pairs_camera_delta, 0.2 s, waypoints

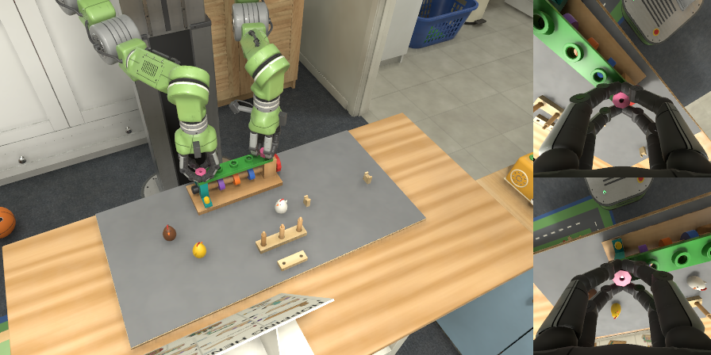R -161 -14 1018, -3 66 75, 98 -12 14, 0, tips 19 -6 146, 18 6 146, -18 6 146, -18 -5 146. L -4 -69 1071, -2 66 75, 32 -70 63, 0, tips 19 4 146, 18 -7 146, -18 -6 145, -18 6 146. Base. Camera 869, 2 -66 -75

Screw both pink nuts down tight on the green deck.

R: position x=+0 y=+0 z=+0 rotation rx=-0.5 ry=+17.8 rz=+20.3 thumb thumb_x=-1 thumb_y=+10 thumb_z=-4 index index_x=+0 index_y=-13 index_z=-6 middle middle_x=+0 middle_y=-12 middle_z=-5 ring ring_x=+0 ring_y=+11 ring_z=-5 | L: position x=-1 y=+0 z=-1 rotation rx=-0.5 ry=+18.2 rz=+20.6 thumb thumb_x=-1 thumb_y=-7 thumb_z=-3 index index_x=+0 index_y=+13 index_z=-6 middle middle_x=+0 middle_y=+11 middle_z=-5 ring ring_x=+0 ring_y=-12 ring_z=-6 | base forward=+0 left=+0 turn_left=+0.0
